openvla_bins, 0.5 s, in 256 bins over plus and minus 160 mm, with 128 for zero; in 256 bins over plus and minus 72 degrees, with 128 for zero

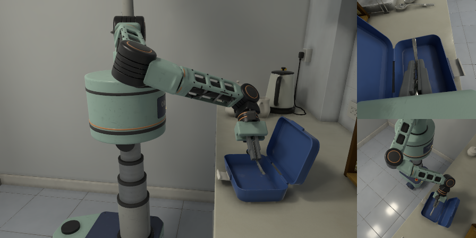R 224 126 747, 3 85 -53, -100 1 -4, 5. Camera 431, 0 -95 -32

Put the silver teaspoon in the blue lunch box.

127 148 134 128 128 128 0
